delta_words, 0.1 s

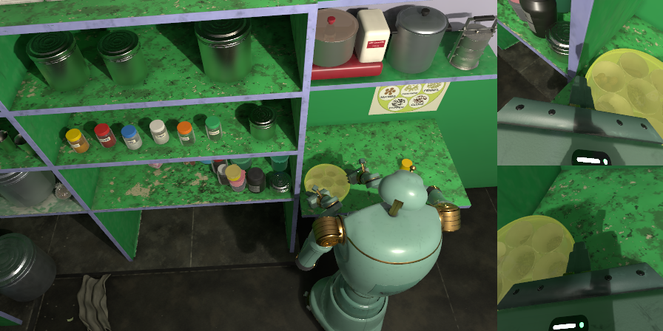R 425 1718 1147, -40 60 69, 87 0 50, 0. L 208 1717 1014, -44 60 67, 85 2 53, 0. Base. Camera 1800, -5 82 57, 100 6 0

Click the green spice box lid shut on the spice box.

R left 6 up 1 near 5 ccw 1 tipleft 1 open 1 L right 6 up 2 away 2 cw 1 tipright 1 B500500500
